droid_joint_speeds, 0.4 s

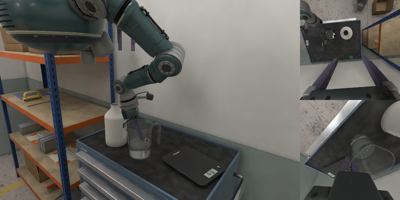R joints 46 33 -110 109 21 -79 -34, 225 -152 124, 26 -17 -95, 72 69 8, 5. L joints 91 19 -69 82 88 -112 63, 369 82 467, 0 0 -100, 0 100 0, 80. Torso joints 940. Camera -296 -614 482, 75 60 -28, 63 -77 2

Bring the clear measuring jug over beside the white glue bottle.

[-0.03, -0.03, 0.00, -0.06, -0.02, 0.01, 0.02, 1.00, 0.00, 0.00, 0.00, 0.00, 0.00, 0.00, 0.00, 0.00, 0.000]
